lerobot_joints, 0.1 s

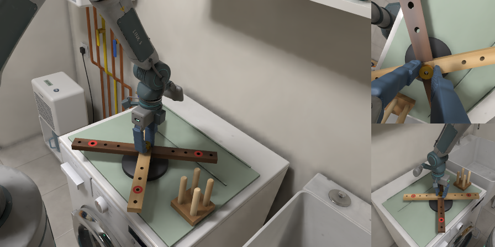R joints 8 34 116 1 30 74, 509 -66 92, 0 1 -100, 99 13 0, 28. Torso joints 255. Camera -27 -540 716, 67 43 -60, 60 -79 10
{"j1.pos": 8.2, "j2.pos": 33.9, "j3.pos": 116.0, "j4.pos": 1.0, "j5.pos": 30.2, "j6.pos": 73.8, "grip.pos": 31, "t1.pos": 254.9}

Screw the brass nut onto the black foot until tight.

{"j1.pos": 9.0, "j2.pos": 33.8, "j3.pos": 116.1, "j4.pos": 0.1, "j5.pos": 30.0, "j6.pos": 104.8, "grip.pos": 0, "t1.pos": 254.9}
